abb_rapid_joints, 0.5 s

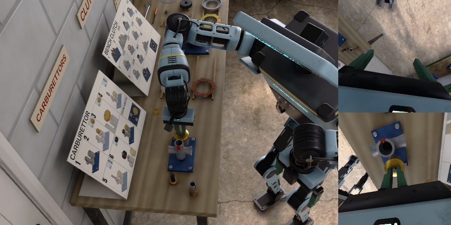R joints 135 44 -109 107 -77 82 14, 483 -213 112, 0 0 -100, 73 -69 0, 13. L joints 0 136 50 103 133 -94 44, 414 271 334, 0 0 -100, 0 100 0, 110. Torso joints 423. Base. Camera 877 548 1286, -27 -57 -77, -83 54 -11
T_ROB_R: MoveAbsJ [135.4,43.9,-108.9,107.4,-77.4,81.6,13.5], vmax, fine, tool0;
T_ROB_R: g_MoveTo 12.5;
T_ROB_L: MoveAbsJ [0.5,135.5,50.5,103.3,133.4,-94.2,44.3], vmax, fine, tool0;
T_ROB_L: g_MoveTo 110.0;
Set_torso [422.8];
Set_base [0.0,0.0,0.0];

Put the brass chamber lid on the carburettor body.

T_ROB_R: MoveAbsJ [138.8,42.9,-113.6,107.6,-75.6,78.4,76.5], vmax, fine, tool0;
T_ROB_R: g_MoveTo 0.1;
T_ROB_L: MoveAbsJ [0.4,135.6,50.5,103.3,133.3,-94.1,44.3], vmax, fine, tool0;
